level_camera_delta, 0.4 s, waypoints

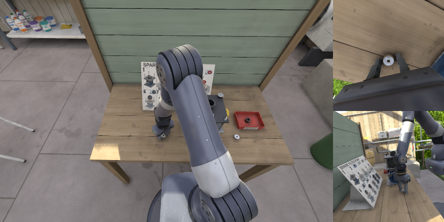R -16 783 395, 0 100 -1, 81 0 59, 44. Base. Camera 799, 0 81 59, 100 0 0

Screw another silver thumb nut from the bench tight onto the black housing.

R500500501501501501456 B500500500
